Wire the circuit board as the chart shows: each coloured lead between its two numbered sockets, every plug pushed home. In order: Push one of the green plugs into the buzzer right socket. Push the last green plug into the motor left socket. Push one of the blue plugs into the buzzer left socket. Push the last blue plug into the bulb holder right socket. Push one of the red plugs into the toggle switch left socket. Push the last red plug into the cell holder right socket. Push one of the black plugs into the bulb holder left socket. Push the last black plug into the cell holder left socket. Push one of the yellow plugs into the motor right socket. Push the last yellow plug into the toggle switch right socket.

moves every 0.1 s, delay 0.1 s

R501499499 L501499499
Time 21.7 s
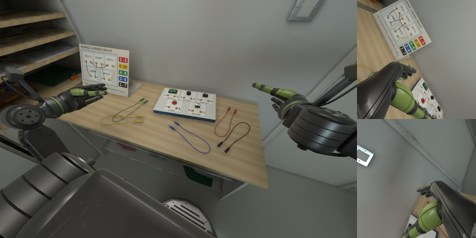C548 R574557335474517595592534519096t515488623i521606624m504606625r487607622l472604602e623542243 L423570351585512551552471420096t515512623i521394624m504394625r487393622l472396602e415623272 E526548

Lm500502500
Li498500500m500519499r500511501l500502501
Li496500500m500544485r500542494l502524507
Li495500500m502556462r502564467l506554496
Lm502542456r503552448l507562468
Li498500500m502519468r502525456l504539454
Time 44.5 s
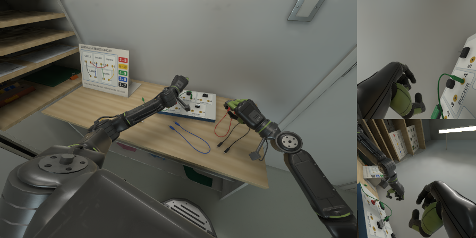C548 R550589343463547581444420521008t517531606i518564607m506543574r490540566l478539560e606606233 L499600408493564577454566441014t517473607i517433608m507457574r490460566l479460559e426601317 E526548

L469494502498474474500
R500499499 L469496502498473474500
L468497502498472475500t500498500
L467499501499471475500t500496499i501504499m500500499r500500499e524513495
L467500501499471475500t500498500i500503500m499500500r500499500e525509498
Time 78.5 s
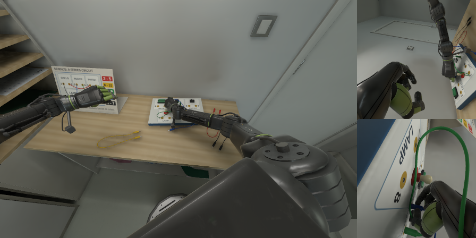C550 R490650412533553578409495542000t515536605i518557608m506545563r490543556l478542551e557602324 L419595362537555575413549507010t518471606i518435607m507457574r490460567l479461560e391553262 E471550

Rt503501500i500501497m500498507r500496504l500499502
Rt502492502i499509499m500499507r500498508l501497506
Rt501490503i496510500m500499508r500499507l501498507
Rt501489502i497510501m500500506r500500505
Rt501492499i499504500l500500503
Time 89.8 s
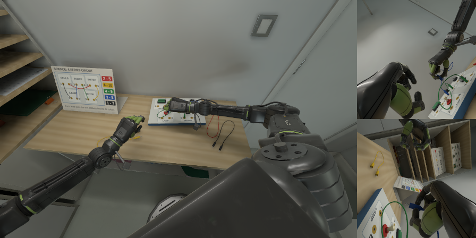C550 R482628377448558562415460466001t518535606i519556608m507545563r490543556l478542551e588581322 L454618341533550580457584466010t518471606i518435607m507457574r490460567l479461560e387595234 E471550

R497522510519498480500t501504498 L501500498
R499525505513499484500t501506497i501495497
R500524501508500489500t500507497i501493497m500500499
R500518500505500494500t500506497i501494497l500501499
R500512499502500497500t500504498i501496498
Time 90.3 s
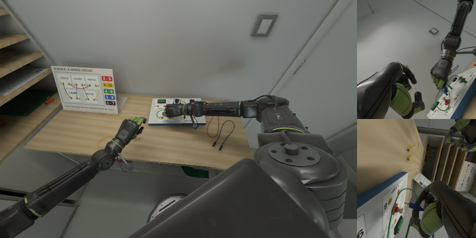C550 R482639382463552577409497458001t518534606i519556608m507545563r490543556l478541552e582581326 L455619341533550580458584465010t518471606i518435607m507457574r490460567l479461560e387596234 E471550

R500505498501500498500m500500501r500499500l500500501
Rm500500502r500499501
hold
hold
hold
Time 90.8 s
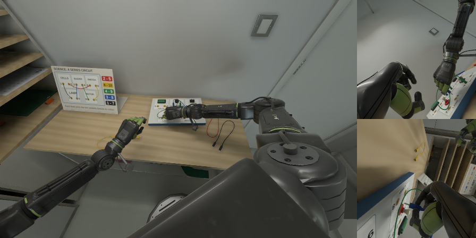C550 R482642382464551578409500458001t518534606i519556608m507545564r490542557l478541552e582582326 L455619341533550580458584465010t518471606i518435607m507457574r490460567l479461560e387596234 E471550

hold
R498505502498500502500
R497511505497500503500
R498510504498500502500
R499505501
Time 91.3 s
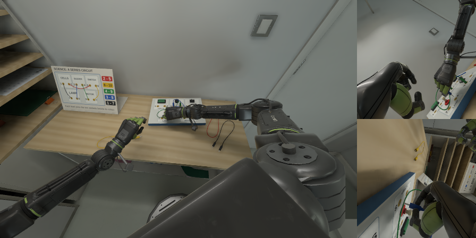C550 R481645384462553576409496458001t518534606i519556608m507545565r490542557l478541552e580585325 L455619341533550580458584465010t518471606i518435607m507457574r490460567l479461560e387596234 E471550

R500504499
R500504498
R501502497
R501500496
R502500496
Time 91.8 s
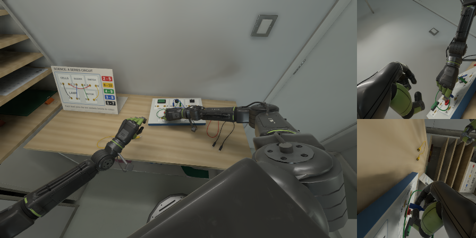C550 R482647383462553576409496458001t517534606i519556608m507545565r490542557l478541552e580587324 L455619341533550580458584465010t518471606i518435607m507457574r490460567l479461560e387596234 E471550

R502500496
hold
Rt501505498i501495498
Rt501506498i501494497m500500499r500501499l501500499
Rt501507497i501493496
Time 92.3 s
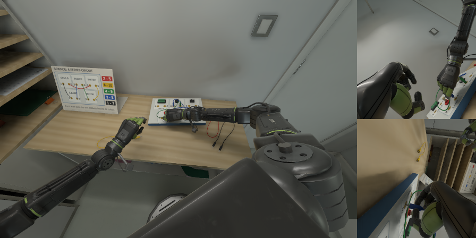C550 R482647382462553576409496458001t517534606i519556608m507545565r490542557l478541552e580587324 L455619341533550580458584465010t518471606i518435607m507457574r490460567l479461560e387596234 E471550

Rt501508497i501492496m500500498l500500499
Rt501508496r500500499
hold
Rt502513493i502487493m500500501
R501499499t503518490i504483489m500500501
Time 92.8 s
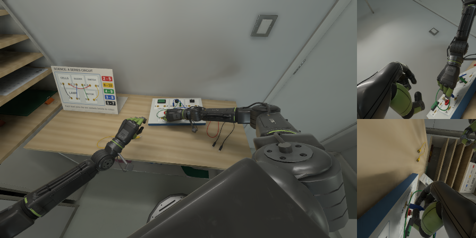C550 R482648382462553576409496458001t517535606i519556608m507545563r490543556l478541551e580587324 L455619341533550580458584465010t518471606i518435607m507457574r490460567l479461560e387596234 E471550

hold
R502501499t503518489i502482488m500500499
R501502499
R500503499t503517491i504484490
R501505499t503518489i504482488
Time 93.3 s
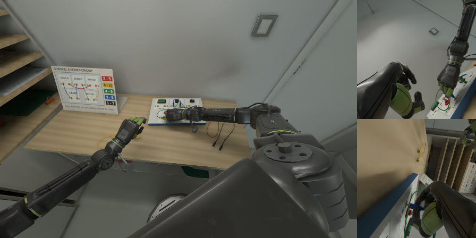C550 R482648383462553576409496458000t517536606i519556608m507545563r490543556l478541551e580588324 L455618341533550580458584465010t518471606i518435607m507457574r490460567l479461560e387596234 E471550

R501508499
R501508499
R502509499
R502509499
R502510499
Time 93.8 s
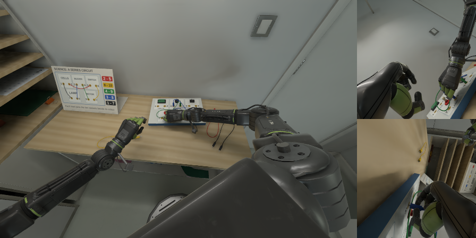C550 R482650383462552576409496458000t516536606i519556608m507545563r490543556l478541551e580590323 L455618341533549580458584466010t518471606i518435607m507457574r490460567l479461560e387596235 E471550

R502511499
R502509498
R502510498
hold
R502510498
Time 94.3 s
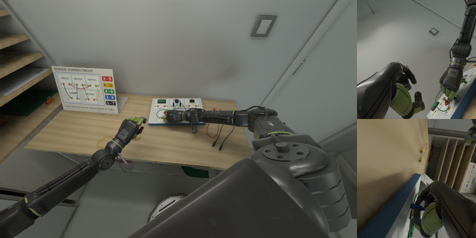C550 R482651383462552576409496458000t515536605i518556608m507545563r490543556l478541551e579591323 L455618341533549580458584466010t518471606i518435607m507457574r490460567l479461560e387596235 E471550

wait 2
R502505498
R502501498t504513493i503486492
R502500498t501505498i501495498
Rt500499500i500501500
Rt500497500i500503500
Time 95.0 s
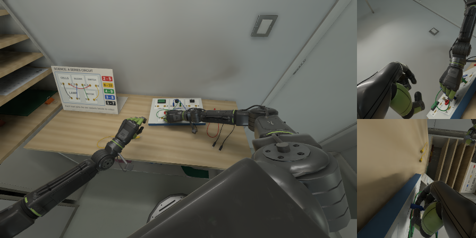C550 R483651383462553576409496458000t515536606i518557608m507545563r490543556l478541551e580590323 L455619341533550580458584465010t518471606i518435607m507457574r490460567l479461560e387596234 E471550

R501500499t500495500i500504500
Rt501490501i499510499m500499505r500499502l500499501
Rt501494501i498511499m500499506r500498506l501498505
Rt502497500i499507499m500501507r500499505l501499504
R500497498500500501500i500501500m500500506r500499503l501499503 L499498500
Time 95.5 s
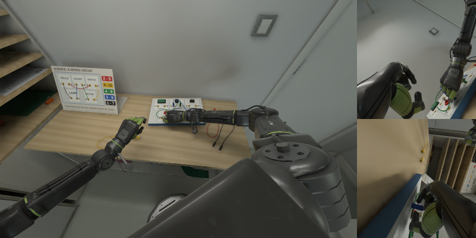C550 R483651382462553576409496458013t515527606i517567608m507544566r490542558l478540553e580590323 L455619341533550580458584465010t518471606i518435607m507457574r490460567l479461560e387596234 E471550

R502488495498503503500t501500500i500498500m500500505r500500502l500500502 L497497508502501505500
R506478491496507505500m500499504r500500502 L493496518503503511500
R511471490492512509500r500500502l500500502 L488494529504505516500
R515468493490516514500r500500502 L484492536505506518500
R518470497488520518500r500500502l501500502 L484492538504506518500
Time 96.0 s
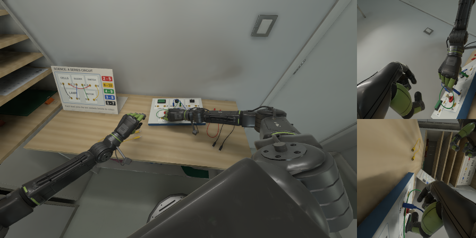C550 R487642380467556576406483471013t517527606i517567608m507544574r490541563l478539557e588590317 L451617351528551581442577472010t518471606i518435607m507457574r490460567l479461560e387584247 E471550

R522472501487524520500r500500502e516526465 L484492537503506518500
R524476505487528522500e508532461 L486493531503505515500
R525480507487529523500r500499501l500500501e499538459 L489494525502504512500
R526484509488530523500r500499501 L492496517501502508500
R527488509488531522500 L494496511501501505500
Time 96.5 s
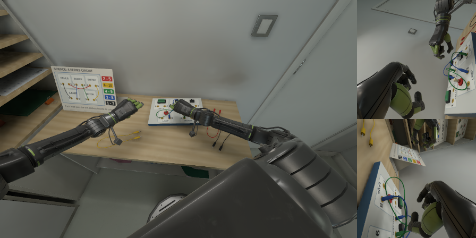C550 R499630381478564574419446523013t517527606i517567608m507544574r490541566l479539559e592607296 L444613368522553582421559482010t518471606i518435607m507457574r490460567l479461560e393568262 E471550

R527491509489531522500 L496498504500501503500
R528493510490532522500 L498498501
R528495510491532522500 L500499499
R527497509492532521500t500502500i500497500e446531474
R527498509493532520500t501504499i501496499r500500499
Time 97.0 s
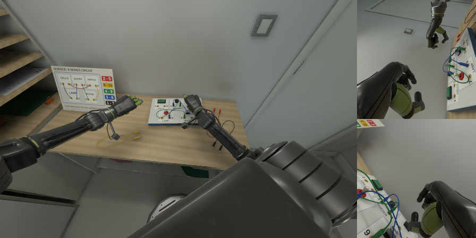C550 R515626387491572569472432568013t517527606i517567608m507544574r490540566l479539559e572626279 L443613371521554581419556483010t518471606i518435607m507457574r490460567l479461560e394566264 E471550

R527499509493533520500t500502500i500498500r499500500e443517490
R527501509493534521500t501504498i501496498m500500499r500500499l500500499e458508505
R527501510494534521500t500500501i500500501m499500500r500500501l500499500e476500519
R528502510495534520500t500502499i500496499m500500499r500500499l500500499e484496527
R527502510495534519500t500498501i500502501m500500501r500500501l500500501e485493530
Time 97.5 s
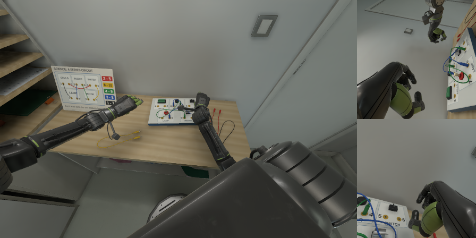C550 R531627392501579561541444572007t518531606i518563607m506543573r490540566l478539559e554629282 L443613371520554581419556483010t518471606i518435607m507457574r490460567l479461560e395566264 E471550

R527504510496535518500m500500501e480492531
R526506510496535517500i500502501e479490533
R525509510497534517500e477488532
R526511510497533516500l501500500e482485533
R526517510497532515500e484483532
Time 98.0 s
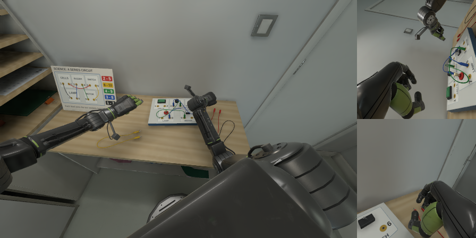C550 R544630397509584553587468536009t518529606i518564608m506543574r490540566l478539560e546625295 L443613371520554581419556483010t518471606i518435607m507457574r490460567l479461560e395566264 E471550

R527521510498533515500e482481532
R522525508499530513500
R517526505499526511500
R511525503499520508500
R507522501499514506500
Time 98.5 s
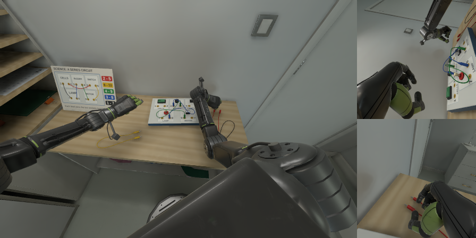C550 R558645402513589543598495479009t518529606i518564608m506543574r490540567l479539560e537615311 L443613370520554581419556483010t518471606i518435607m507457574r490460567l479461560e394566263 E471550

R503516500500509504500
R501509499500505502500
R500503498
R500500498 L500499498
R500499499500500500500
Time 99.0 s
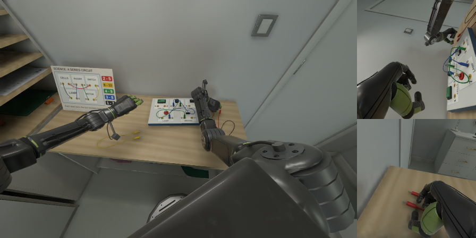C550 R559652402514590541595500468009t518529606i518564608m506543574r490540567l479539560e536612314 L443613370520554581419556483010t518471606i518435607m507457574r490460567l479461560e394566263 E471550

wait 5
L499499498
hold
hold
hold
R505503500500502500500
R511508502501504500500
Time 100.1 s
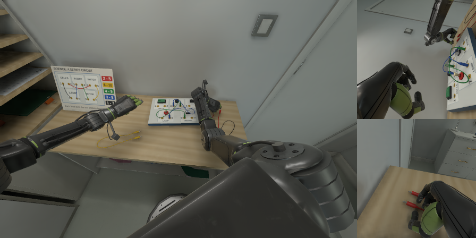C550 R559652403514590541595500468009t518529606i518564608m506543574r490540567l479539560e536612314 L443613370520554581419556483010t518471606i518435607m507457574r490460567l479461560e394566263 E471550

R513513502501504500500
R511516502501504500500
R506515500
R501512499500501500500
R499508498
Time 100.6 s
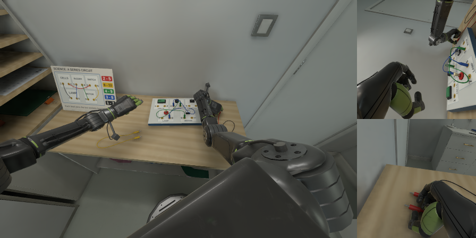C550 R564659404517590541592500462009t518529606i518564608m506543574r490540567l479539560e538609317 L443613370520554581419556483010t518471606i518435607m507457574r490460567l479461560e394566263 E471550

R500505498t500505500i500495500
hold
Ri500495500
Ri501495500
Ri501495500
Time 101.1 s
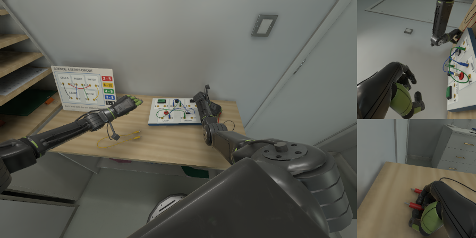C550 R565662404517590541592500462003t518534606i518560608m506543574r490540567l479539560e538609318 L443613370520554582419556483010t518471606i518435607m507457574r490460567l479461560e394566264 E471550

Rt499502500i500498500
Rt500500499i500499499m500500499r500500499l500500499
Rt500503497i500496497m500500497r500500497l500500497
Rt500505496i501493496
Rt500505497i501494497m500500497r500500497
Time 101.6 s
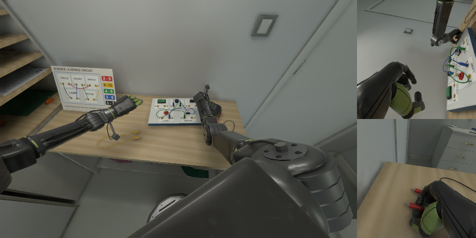C550 R565662404517590541592500462001t518534605i519557607m506544572r490540565l479539558e538609318 L443613370520554581419556483010t518471606i518435607m507457574r490460567l479461560e394566263 E471550

Rt500506498i501493498m500500497r500500497l501501498 L500498498
Rm500500497r500500497l501501498
Rm500500497r500500497l501501498
R499499499t500507497m500500497r500500497l500500498
R499493499500498499500
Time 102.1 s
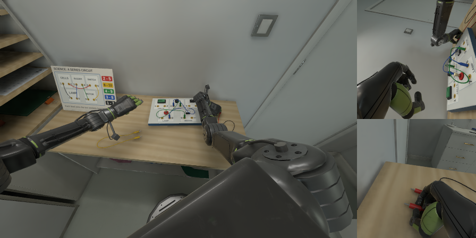C550 R565662404517590541592500462000t518535606i519556607m506544568r490540561l479540555e538609318 L443613370520554581419556483010t518471606i518435607m507457574r490460567l479461560e394566263 E471550

R499485499500495498500t501507497m500500497r500501497l500500498
R498475499500491495500t501505498i501496498m500500497l500501498
R496468498500486493500t501502499i501497499
R493462499500478489500t501503499m500501499r499502499
R491458500500472485500t500504498i500496498
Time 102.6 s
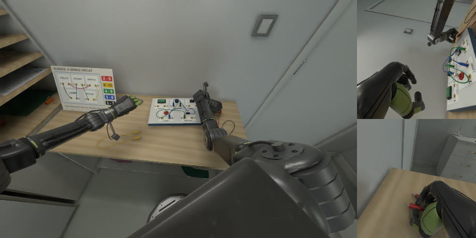C550 R563651404517589543597492478001t518535606i519556608m506544564r490541557l479541552e540616310 L443613370520554581419556483010t518471606i518435607m507457574r490460567l479461560e394566263 E471550

R488460501500469483500t500505498i500495497m500501499
R486465501500468482500r500501499l500501499
R484471501500467480500t501507497i501494496e533510481
R484475501501467479500i501493496e538505483
R483480502501466478500e540501485
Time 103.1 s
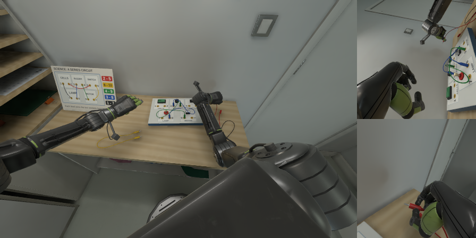C550 R556633405518583553585460533001t518535606i519556608m506545563r490543556l478542551e555622299 L443613370520554581419556483010t518471606i518435607m507457574r490460567l479461560e394566263 E471550

R481483502500466477500t501508497e542497488
R480488502500466476500e543492492
R480490502501467476500e543487496
R481493502501468476500e541482500
R480496502501469475500e538477504
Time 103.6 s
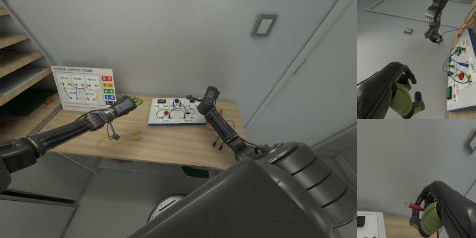C550 R546626407517575564527434570000t518535606i519556608m506545563r490543556l478542551e577617296 L443613370520554581419556483010t518471606i518435607m507457574r490460567l479461560e394566263 E471550

R480497502501469474500
R479498503501470473500
R479500503501471473500
R480500503501472474500
R479501503501472473500
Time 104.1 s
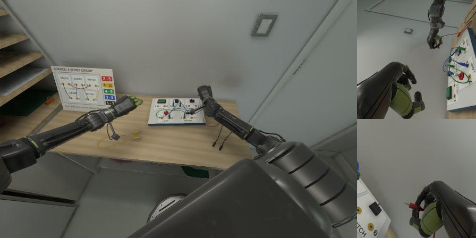C550 R534626409514565574454438564000t518535606i519556608m506545563r490543556l478542551e592602303 L442613370520554581419556483010t518471606i518435607m507457574r490460567l479461560e394566263 E471550

R478502503502473471500
R478506503502474470500
R479509502502475471500
R483514502502478474500
R487519502502482477500
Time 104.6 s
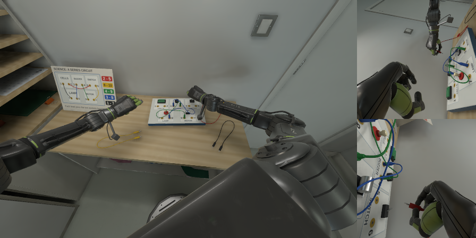C550 R522630411510556582407476528000t518535606i519556608m506545563r490543556l478542551e592585316 L442613370520554581419556483010t518471606i518435607m507457574r490460567l479461560e394566263 E471550

R491522501502486483500
R495521500501491489500
R498517499501495493500t500506497i501493497
R499510499501497496500t500504498i501496498
R499505498t500503499l500499500
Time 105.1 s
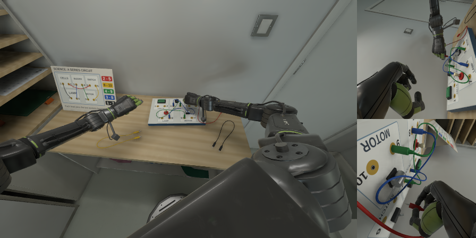C550 R519641412508551586400500509000t518535606i519556608m506545563r490543556l478542551e588584320 L442613370520554581419556483010t518471606i518435607m507457574r490460567l479461560e394566263 E471550

Ri501496498m500500501r500500501l501499501
Rm500500502
hold
hold
R499502500499500502500
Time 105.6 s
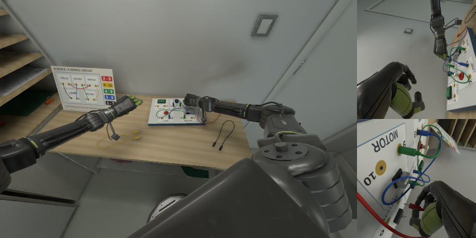C550 R518642412507551586400500508001t518535607i519556608m506545565r490543557l479541552e588585320 L442613370520554581419556483010t518471606i518435607m507457574r490460567l479461560e394566263 E471550

R498507502498500505500
R498508501
R499506499
R500504498
R499504498
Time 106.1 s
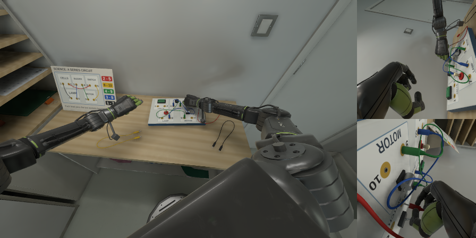C550 R518646413505553585400496508001t518535607i519556608m506545565r490543557l479541552e586589319 L442613370520554581419556483010t518471606i518435607m507457574r490460567l479461560e394566263 E471550

R499502496
R499500495
R500499496
hold
hold
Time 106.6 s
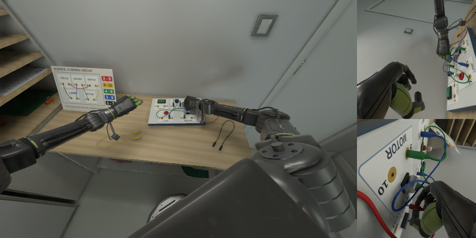C550 R518647412505553585400496508001t518535607i519556608m506545565r490543557l479541552e586590319 L442613370520554581419556483010t518471606i518435607m507457574r490460567l479461560e394566263 E471550

R500499499t500505498i500495498r500499501l500500501
Rt500508496i501492496
R500501498t501509495i502491495m500500499r500500499l500500499
R500502498
R501503498t501510495i502490494m500500498
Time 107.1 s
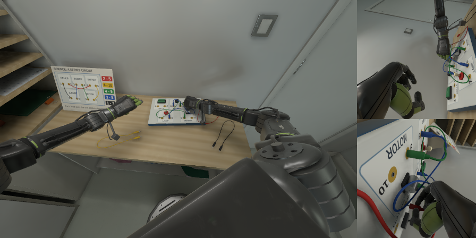C550 R518647412505553585400496508000t517535606i519556608m506545564r490542557l478541552e586590318 L442613370520554581419556483010t518471606i518435607m507457574r490460567l479461560e394566263 E471550

R501504498t502511494i502488493r500501499
R501506498t502513493i502486492
R501508498t502515492i503485491
R501507499t503517490i504483489
R501508498t503518489i504482487l500501500
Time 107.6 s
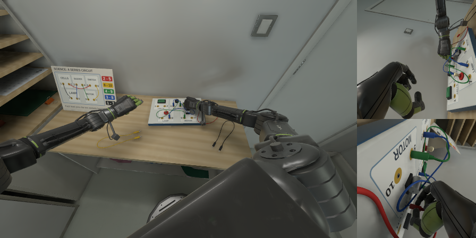C550 R518649412505553585400495508000t517535606i519556608m506545563r490543556l478541551e585592318 L443613370520554581419556483010t518471606i518435607m507457574r490460567l479461560e394566264 E471550

R501509498
R501510498
R501511498
R501510498
R501508498
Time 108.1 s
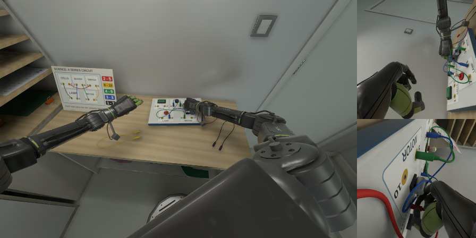C550 R518651412505553585400495508000t515536605i518557608m506545563r490543556l478542551e584594318 L443613371520554582419556483010t518471606i518435607m507457574r490460567l479461560e394566264 E471550

hold
hold
R501504498
R501500498
R501499498t504512494i503488492m500500502r500499502l501499501
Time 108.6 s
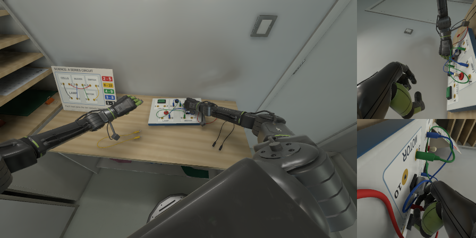C550 R518651412505553585400495508000t515536605i518557609m506545563r490543556l478542551e584593318 L442613371520554581419556483010t518471606i518435607m507457574r490460567l479461560e394566264 E471550

Rt502501499i500500497m500499506r500496504l501498505
R501499498t502492501i499509499m500497509r500498508
Rt502490502i499511500m500499505r500499507
Rt501490502i499511500m500500502r500500505
Rt500496500i499504500m500501504l500500502
